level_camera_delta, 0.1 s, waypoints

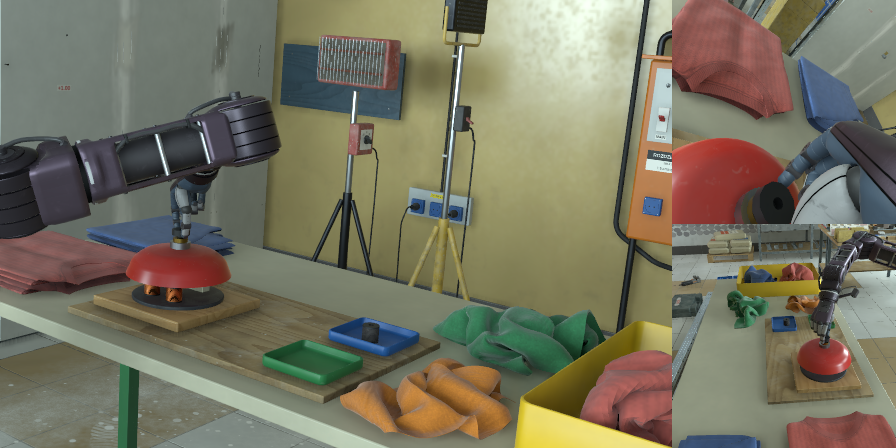R -248 347 1551, 0 100 -1, -41 1 91, 22, tips 13 15 104, 13 64 105, 5 37 62, -8 34 54, -18 32 49. Base. Camera 505, 2 20 98, 100 -7 0

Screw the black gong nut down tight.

R500501500501406501499t500500500i500500500m500500500r500500501l500500500 B500500500
